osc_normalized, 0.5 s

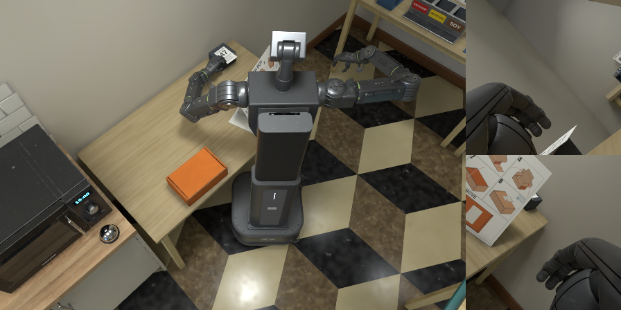R 440 -344 982, 10 14 -98, 57 81 18, 40, tips 13 13 104, 17 66 105, 3 66 105, -11 66 102, -23 68 92. L 576 257 868, 61 -52 -59, -45 38 -81, 35, tips 13 -16 104, 17 -63 105, 3 -63 105, -10 -64 102, -23 -66 92. Base. Camera -871 168 2437, 48 2 -87, 0 -100 -2

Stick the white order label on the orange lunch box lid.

[-0.001, -0.002, 0.000, 0.000, 0.000, 0.000, -0.01, 0.000, 0.000, 0.000, 0.000, 0.000, 0.000, 0.000, 0.000, 0.000, 0.000, 0.000, 0.000, 0.000, 0.000, 0.000, 0.002, -0.007, -0.009, -0.004, -0.005, -0.010, 0.13, 0.000, 0.000, 0.000, 0.000, 0.000, 0.000, 0.000, 0.000, 0.000, 0.000, 0.000, 0.000, 0.000, 0.000, 0.000, 0.000, 0.000, 0.000]
